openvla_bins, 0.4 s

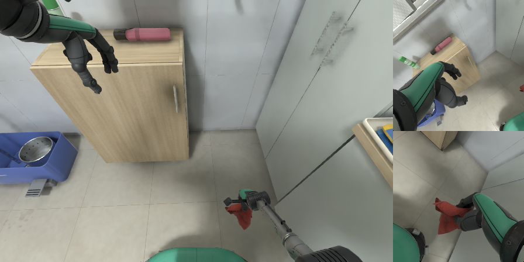R 211 346 841, 7 84 54, 0 -54 84, 0, tips 17 44 121, 24 59 124, 6 59 124, -10 43 56, -22 41 51. L -194 -113 391, 14 64 76, -10 77 -63, 54, tips 15 -12 124, 24 -82 125, 7 -81 125, -10 -40 66, -22 -39 59. Base. Head 0 46. Camera 1294, 0 -61 -80

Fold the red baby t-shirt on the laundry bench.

127 125 126 129 127 128 0 128 128 128 128 128 128 128 128 128 128 128 128 128 128 128 128 128 128 128 128 128 144 128 128 128 128 128 128 128 128 128 128 128 128 128 128 128 128 128 128 128 128
